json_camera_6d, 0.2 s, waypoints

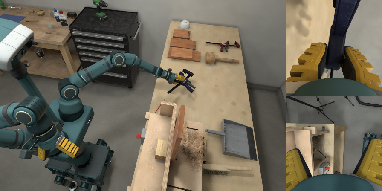R -286 209 660, 24 84 48, -96 14 24, 83. L 292 -109 1459, 93 34 13, 31 -55 -77, 23. Camera 2137, 0 -62 -78
{"right": {"position": [-0.286, 0.209, 0.660], "rotation": [-0.137, 0.522, -0.842, -0.960, 0.139, 0.242], "gripper": 0.083}, "left": {"position": [0.292, -0.109, 1.459], "rotation": [0.192, -0.759, 0.622, 0.313, -0.553, -0.772], "gripper": 0.023}}

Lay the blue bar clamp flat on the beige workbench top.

{"right": {"position": [-0.286, 0.209, 0.659], "rotation": [-0.139, 0.524, -0.840, -0.959, 0.140, 0.246], "gripper": 0.083}, "left": {"position": [0.310, -0.073, 1.518], "rotation": [0.187, -0.764, 0.618, 0.307, -0.552, -0.775], "gripper": 0.014}}
